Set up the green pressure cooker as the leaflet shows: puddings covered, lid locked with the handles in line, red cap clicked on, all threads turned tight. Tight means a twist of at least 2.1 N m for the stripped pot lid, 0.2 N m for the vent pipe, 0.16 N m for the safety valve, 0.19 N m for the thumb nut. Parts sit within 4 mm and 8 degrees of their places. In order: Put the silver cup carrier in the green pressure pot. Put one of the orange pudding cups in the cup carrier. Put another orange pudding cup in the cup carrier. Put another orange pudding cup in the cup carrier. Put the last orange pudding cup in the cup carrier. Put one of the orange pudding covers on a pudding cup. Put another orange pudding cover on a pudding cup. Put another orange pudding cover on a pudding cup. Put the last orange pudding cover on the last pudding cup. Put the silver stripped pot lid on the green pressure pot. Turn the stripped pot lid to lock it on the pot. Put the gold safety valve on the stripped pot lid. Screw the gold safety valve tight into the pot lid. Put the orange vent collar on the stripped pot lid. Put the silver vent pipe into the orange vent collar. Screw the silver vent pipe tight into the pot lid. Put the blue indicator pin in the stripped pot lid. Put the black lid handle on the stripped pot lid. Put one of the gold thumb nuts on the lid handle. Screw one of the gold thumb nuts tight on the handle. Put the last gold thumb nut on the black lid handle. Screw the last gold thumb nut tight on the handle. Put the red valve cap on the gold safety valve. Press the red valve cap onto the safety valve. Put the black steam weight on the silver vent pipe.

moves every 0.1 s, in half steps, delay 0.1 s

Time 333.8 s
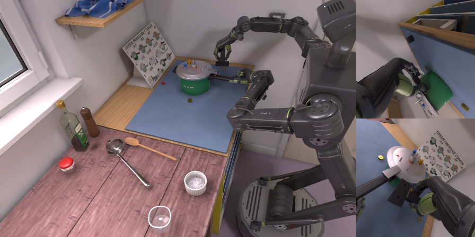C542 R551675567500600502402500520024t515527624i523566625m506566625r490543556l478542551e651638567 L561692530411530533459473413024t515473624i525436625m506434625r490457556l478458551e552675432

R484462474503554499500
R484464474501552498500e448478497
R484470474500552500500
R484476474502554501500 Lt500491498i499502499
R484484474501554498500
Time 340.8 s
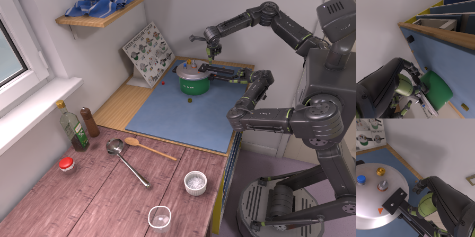C542 R533669551501600503521497598042t515518624i523575625m507576625r490540564l478539559e603609547 L561692530411530533458473413024t515473624i524436625m506433625r490457556l478458551e552674433

R504518560498434508500
R505524563498432508500
R505528563496432509500
R504530560494432508500e572542535
R504530560493434505500
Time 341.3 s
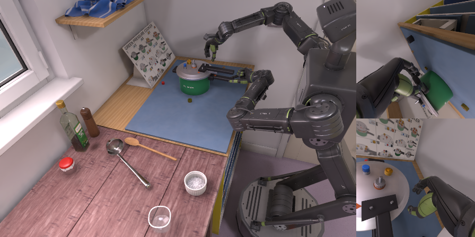C542 R534673568494600499461499592042t515518624i523575625m507576625r490540566l479539559e625617561 L561692531411530533458473413024t515473624i524436625m506433625r490457556l478458551e552675432

R502532559493438505500
R501542552495446506500
R502560532497468505500
R500578509499488502500
R492576494e474522498
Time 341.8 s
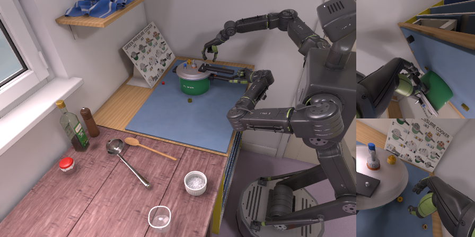C542 R535684584492599489418500557042t515518624i523575625m507576625r490540566l479539559e634627566 L561692531411530533458473413024t515473624i524436625m506433625r490457556l478458551e552674432

R482562487e467514495
R472540480
R469524478
R480510486 Lt499490498
R495500493 Lt499491498
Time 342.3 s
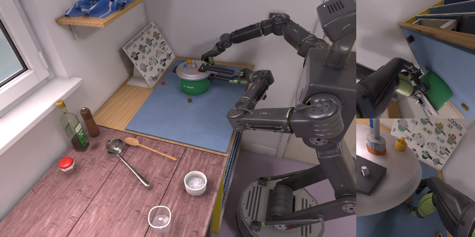C542 R529702581493599488416500554042t515518624i523575625m507576625r490540566l479539559e626632564 L561692530411530533458473413024t515473624i524436625m506433625r490457556l478458551e552674432

hold
hold
R502512496t500502500i500499500m500498500
R502526496t500509499i500496500m500495499r500500498l500500499
R502532496502500501500t500503500i500499500m500498500r500499500l500499500
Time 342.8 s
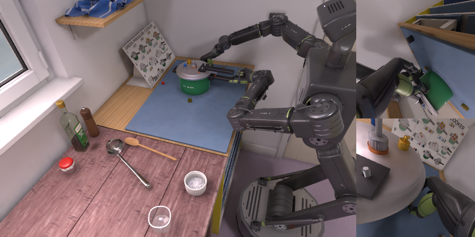C542 R528704581492599488416500555042t515518624i523575625m507575625r490540566l479539559e625632564 L561692530411530533459473413024t515473624i524436625m506433625r490457556l478458551e552674432

R501530498t500509499i500495500m499495499r500500498l500500499
R504526497t500497500i500501500m500501500r500500501l500500501
R504518497
R502508496t500495501
hold
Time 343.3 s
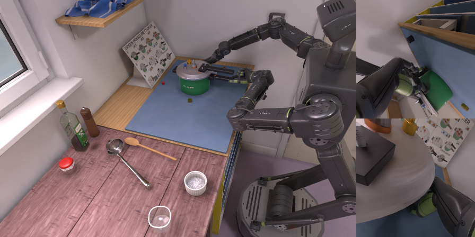C542 R528712581492599489416499555036t515522624i523573625m507573625r490540566l479539560e623636564 L561692530411530533459473413024t515473624i524436625m506433625r490457556l478458551e552674432

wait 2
Rt500506500i500495500m500496500
hold
Rt500506500m500496500
Rt500505500i500495500m500496500
Rt500504500m500496500
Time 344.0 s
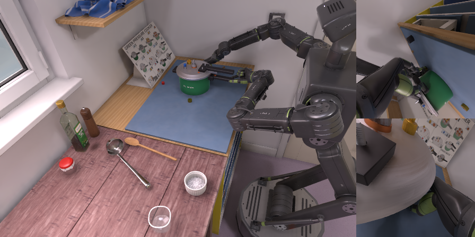C542 R528712581492599489416499555028t515526624i523569625m507569625r490540566l479539560e623636564 L561692530411530533459473413024t515473624i524436625m506433625r490457556l478458551e552674432

Rt500504500i500495500m500496500
Rt500504500i500495500m500496500
Rt500499500i500495500m500496501
Rt500499500i500501500m500496501
Ri500501499m500495500
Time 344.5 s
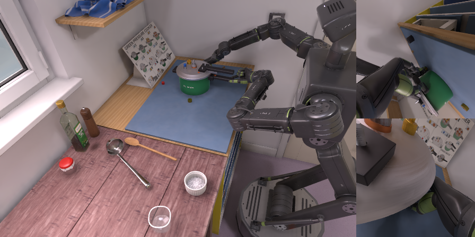C542 R528712581492599489416499555019t515529625i524564626m507564625r490540566l479539560e623636564 L561692530411530533459473413024t515473624i524436625m506433625r490457556l478458551e552674432

hold
Rt500507498i500495499m500498498l500500499
R505496498t500509498r500500497l500500497
R523482507l501500497
R539464515t500508498i499496499m499497499r500500497
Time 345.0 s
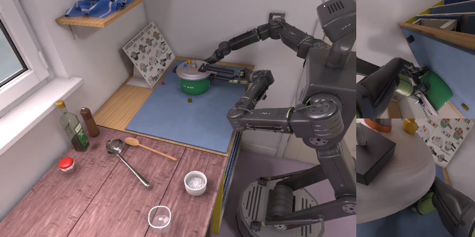C542 R528712581492599489416499555018t515529624i524562625m507561625r490540565l478539559e623636564 L561692530411530533459473413024t515473624i524436625m506433625r490457556l478458551e552674432

R534438512t501509498i499494499m499496499r500500497l501501498e540478509
R520418505m500495499l500500498e530468503
R507400499500500500500t501510497r500500497l500500498
R503390495500498500500r500500497l500500498
R496390485500486500500i499494498l500501498
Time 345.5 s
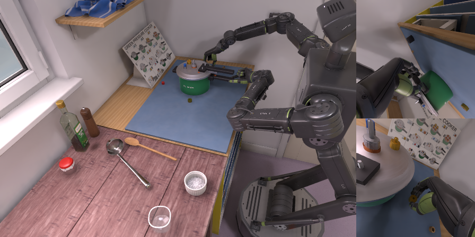C542 R534698584492599489416499555017t515530624i524562626m506561625r490540561l479540555e633630566 L561692530411530533459473413024t515473624i524436625m506433625r490457556l478458551e552675432

R493400474500472500500t501509498r500501497l500501498
R485430457500454500500
R481460444500438500500e471496495
R480474437501432498500m499497498r499501499l500501499
R478468436500430500500t502511497
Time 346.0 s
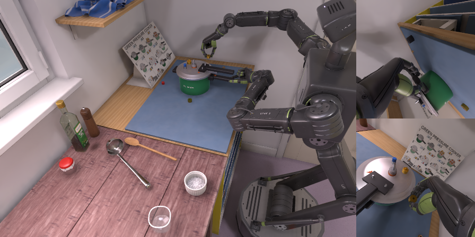C542 R532674577495599487405499531017t515529624i524562626m507561625r490541557l478541552e632625565 L561692530411530533459473413024t515473624i524436625m506433625r490457556l478458551e552675432

R480468437500430500500
R480470437500430500500t502510497m500497499r500501499l500500499
R479476438500432500500
R481484439499434502500e426502468
R484490446499440502500
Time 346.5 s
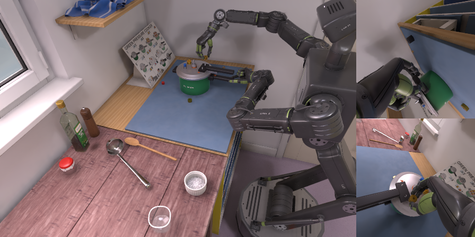C542 R526667561504599487406500466017t515530624i524562626m506561625r490542556l478542551e617627561 L561692530411530533459473413024t515473624i524436625m506433625r490457556l478458551e552675432

R486492451502446501500
R488494456500452500500
R488498461500460500500
R493516470500472500500
R498528481502482501500
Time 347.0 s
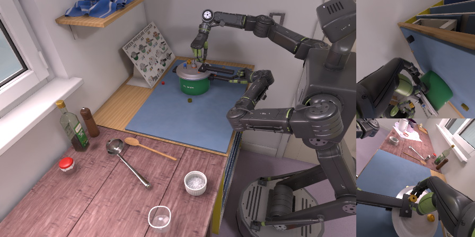C542 R521665547510599490438499421017t515530624i524562626m506561625r490542556l478541551e599627551 L561692530411530533459473413024t515473624i524436625m506433625r490457556l478458551e552675432

R502520492
R503504495500498500500
hold
hold
hold
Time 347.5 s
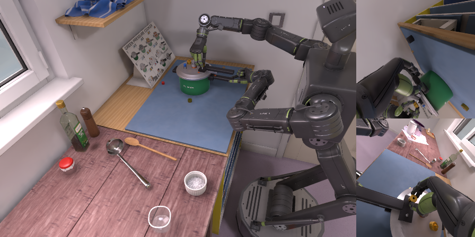C542 R520670545511599491445499416017t515530624i524562626m506561625r490542556l478541551e596630549 L561692530411530533459473413024t515473624i524436625m506433625r490457556l478458551e552675433

hold
hold
R504498496
hold
Rt502509498i499493497m500497499r500501500
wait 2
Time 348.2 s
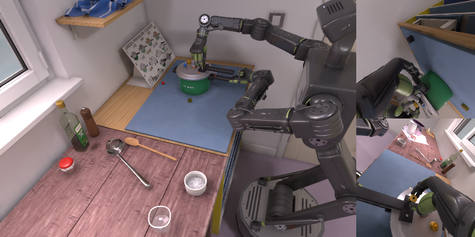C542 R521670545511599492445499416017t515530624i524562626m506561625r490542556l478541551e597630549 L561692530411530533459473413024t515473624i524436625m506433625r490457556l478458551e552675433

R501500498495500497500
R500502500491502496500
R499504497493514496500
R502504496498528499500e535498528
R507504499500536500500
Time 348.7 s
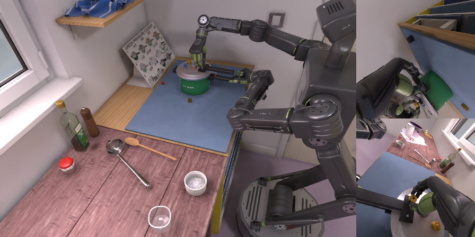C542 R520671545513598486442496419017t515529624i524562625m506560625r490543556l478541551e596631548 L561692530411530533458473413024t515473624i524436625m506433625r490457556l478458551e552675433

R510502498500538500500
R507504499500536500500t501509498i498494499m500498500
R502504501500536500500t501510498
R500506500502538501500t501511497i498492498m500497499
R502504496502538501500t501512497i499491497m500496498
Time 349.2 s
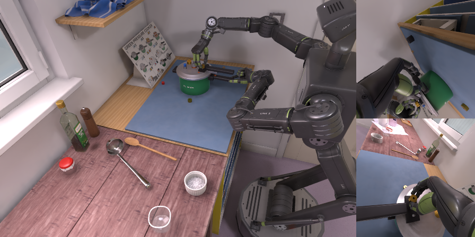C542 R520672545508598483418496443017t515530624i524562625m506561626r490543556l478541551e609630558 L561692530411530533459473413024t515473624i524436625m506433625r490457556l478458551e552674432

R504498497500536500500t501508498i499492498m500497499e534484512
R504498497500534500500i499493498m500498499
R504498497500520500500
R504498497500506500500
hold
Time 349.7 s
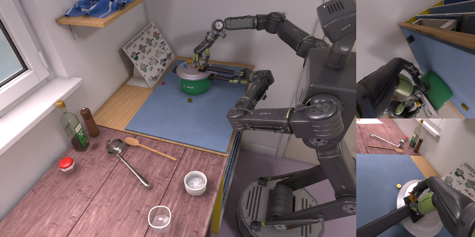C542 R521673545502598481405496470017t514530624i524562626m507561626r490543556l478541551e618627561 L561692530411530533459473413024t515473624i524436625m506433625r490457556l478458551e552675432

hold
R504498497502530501500t502507499i499494498
R505498498502560501500t502506499l501500501e533460505
R508498497500570500500r500500501
R506500496498568499500t503505499i499495498
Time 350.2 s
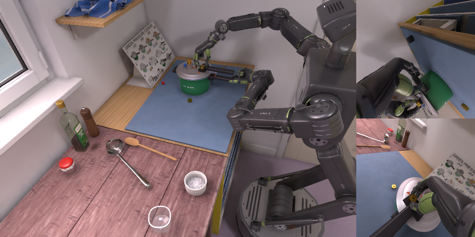C542 R521673546496598482400496499017t514530624i524563626m507562626r490543556l478541551e622623562 L561692530411530533459473413024t515473624i524435625m506433625r490457556l478458551e552674432

R504500496500566500500r500499501l500500501e502470492 Lt500490498
R504500496500550500500t503505499r500499501 Lt500491498
Lt500490498
R502500496500506500500t504506499i498493498 Lt500489497i499502500m499510496
Rr500500499 Lt500488497i499503500
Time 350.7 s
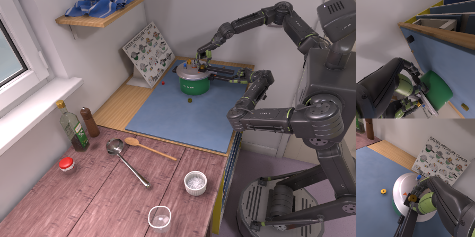C542 R521673545489598485408496539017t514531624i524563625m507562626r490542558l478541552e624615560 L561692530411530533458473413024t515473624i524435625m506433625r490457556l478458551e552674432

Rm500496499r500501499 Lt500487496
Rm500497499l500500499
Rt501503499i499497499m500499499
Rt499500500i500501500m500501500r500499501l500500501
Rt500498500i500502500m500503500l500500501
Rt500495500i500504500m500505500
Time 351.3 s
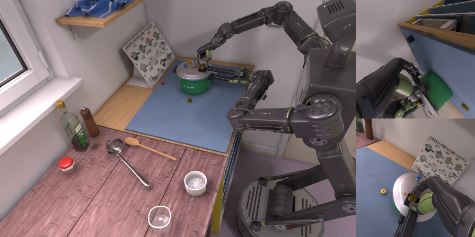C542 R521673545489598485408496540018t515530624i524565626m507562626r490542557l478541552e623615560 L561692530411530533458473413023t515473624i524436626m506433625r490457556l478458551e552674432

Rt500491500i500507500m500509500r500500502l500500501
Rt500490500i500506500m500507500r500500502l500500503
Rt500491501i500503500r500497504l501498505
Rt500493501r500497504l501499503
R500498496504500497500t500494501
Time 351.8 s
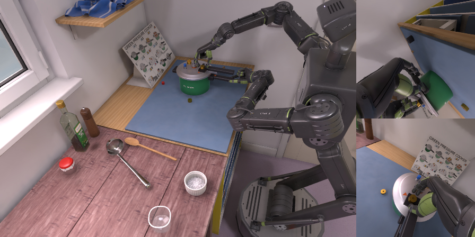C542 R521673546489598485408496540033t515523624i524571626m507571626r490540561l478540556e623615560 L561692530411530533458473413023t515473624i524436626m506433625r490457556l478458551e552674432

R501496494510500494500r500500502l500500502
R499494493513500491500t499496500r500500502
R497490492513500491500t499498500
R497486492513500491500t500503500r500501501 Lt499488497i499503499
R499488493513500491500t500505500r500501502l501499501
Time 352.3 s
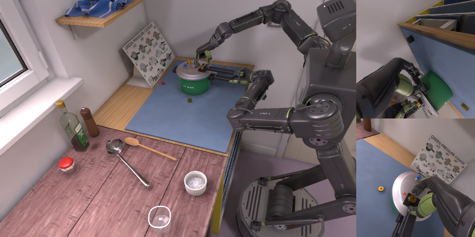C542 R521672545495600493408498539039t515517625i524571626m507571626r490539565l478540559e620612558 L561692530411530533458473413023t515473624i524436626m506433625r490457556l478458551e552674432

R501492494510500494500
R502494496505500498500
hold
R502496496
hold
hold
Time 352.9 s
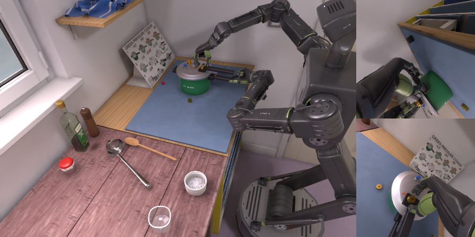C542 R521671545500600500408500539034t515522625i524571626m507571626r490540566l479539560e617610556 L561692530411530533458473413023t515473624i524436625m506433625r490457556l478458551e552674432

hold
R500498496
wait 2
R502498496t500502500i500498500m500498500
R502504496500498500500t500504499m500498499r500500499
R502508496500496500500t501509498i499496499m499495498r500500498l500500498
R501506498500494500500t500501500i500499500m500499500r500501500l500501500
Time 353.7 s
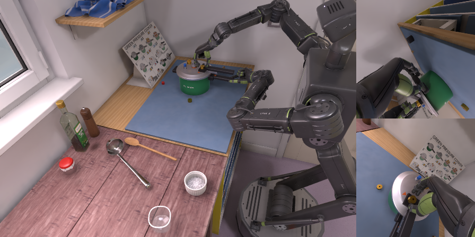C542 R521672545500600500408500539031t515524624i524570626m507570625r490540566l479539560e617610556 L561692530411530533458473413023t515473624i524436625m506433625r490457556l478458551e552674432

R502500496500490500500r500500501l500500501
R502492496500466500500t499496501m500502501l500500501
R502488496500438500500t500498500i500501500
R502488496500424500500t500499500e510550521
R502492496502420501500e497572519
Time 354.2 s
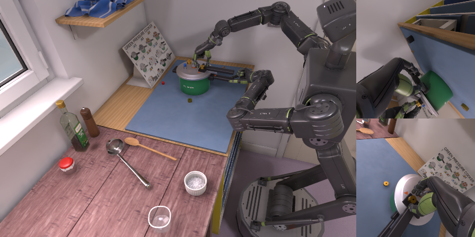C542 R521671545500600500400500506030t515524624i524569625m506569625r490540566l479539560e619614558 L561692530411530533458473413023t515473624i524436625m506433625r490457556l478458551e552674432

R502496496502418501500e481584511
R504500497500414500500e463574498
R502498496500408500500
R500496496502406501500
R501498494501410503500 Lt498488497
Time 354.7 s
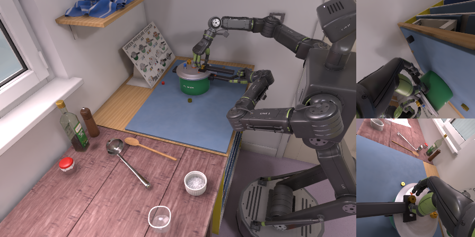C542 R521671545501600500421500438030t515524624i524569625m506569625r490540566l479539560e612632559 L561692531411530533458473413023t515473624i524436625m506434625r490457556l478458551e552675432

R502502496501418503500
R504508497500426500500e410492429
R504504496501450498500
Lt498489497
Lt498492498i500501499m501508497
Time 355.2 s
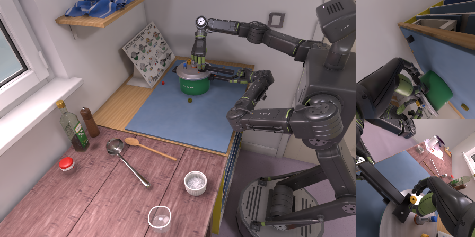C542 R520673544500600499481499402030t515524624i524569625m506569625r490540566l479539560e592632545 L561692530411530533458473413023t515473624i524436625m506433625r490457556l478458551e552675433

R504498500502500501500 Lt498490497i500502499m501509497
Lt498491498m500508497
Lt498491498i499501500
Rt500504500i500496500m500496500
R504498497500502500500t500505500i500495500m500495500
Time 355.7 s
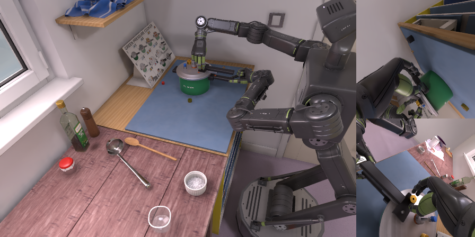C542 R520673544499600500482500402030t515524624i524569625m506569625r490540566l479539560e591632545 L561692530411530533458473413024t515473624i524435625m506433625r490457556l478458551e552675433

R504498500500504500500t500505500i500495500m500495500
R504496500500506500500t500505500i500495500m500495500
R504496497500508500500t500503499i500498499m500498499
R504498497502530501500t501513496i499493498m500494497r500500498l500500498
R504498497502558501500t502521492i498489496m500491495r500500497
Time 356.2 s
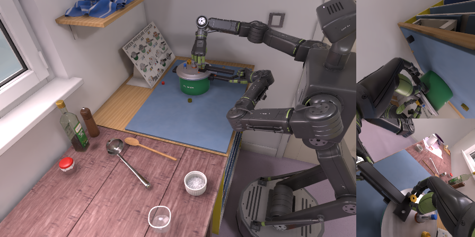C542 R520673545500600500474500403019t515530624i524564625m506563625r490540566l479539560e593632546 L561692530411530533458473413024t515473624i524435625m506433625r490457556l478458551e552675433

R504496497500574500500l501500497
R502496496500584500500t504520493i498489497m499491497r500500497e575488546
R502496496500590500500r500500497l501501497
R502494496499590502500t504516495i499491497m499493497e563472526
R500496496499586502500t503512496i499492497m500495498r500500497l500500498
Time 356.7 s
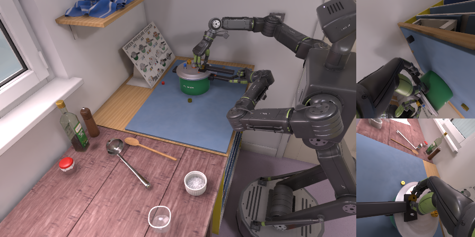C542 R521673545501600501415501447015t514532623i524564625m506561624r491540562l479540555e613631559 L561692530411530533459473413024t515473624i524435625m506433625r490457556l478458551e552675432

R500496496499582502500t503514496r500500497l500500498
R500496496500580500500l500500498e511462496
R499496497500580500500t503514496i498493498m500496498r499501497l500501498
R499496497500582500500t503516495i498492498m500495498l500501498e484460483
R501496498500588500500
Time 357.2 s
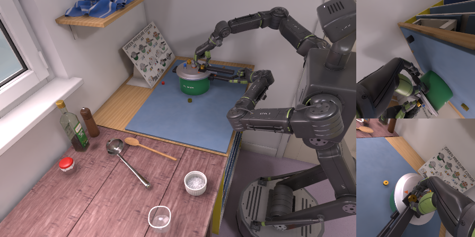C542 R521673545500600500402500520016t514531624i524563625m506561624r490540558l479540552e619621560 L561692530411530533459473413024t515473624i524435625m506433625r490457556l478458551e552675432

R501496498500596500500r500501499l500501499e452468467
R500496500500602500500r500502499
R500496500501610498500e423476444
R500496500501614498500
R500496500503614499500 Lt499490497i500503499m500509497
